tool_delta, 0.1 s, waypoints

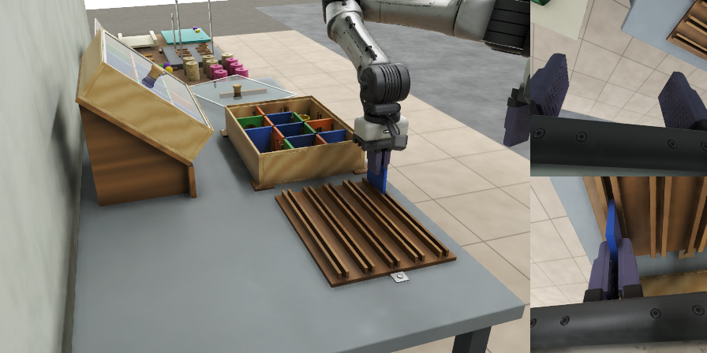R 220 461 929, 0 100 0, -96 0 -28, 5. L 336 248 535, 0 100 0, -52 0 85, 94. Base. Camera 1330, -1 46 89, 100 2 0

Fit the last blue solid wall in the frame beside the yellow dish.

R500500450501499500495 L500500500 B500500500
